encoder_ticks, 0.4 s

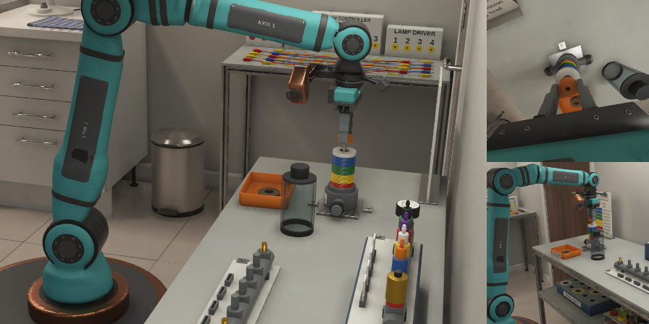R joints -18 6 94 0 79 -167, 687 202 185, 0 0 -100, 9 -100 0, 34. Camera 1161 -1556 767, -36 87 -34, 92 39 2
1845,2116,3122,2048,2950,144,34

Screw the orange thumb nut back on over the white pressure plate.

1844,2117,3135,2048,2937,145,25
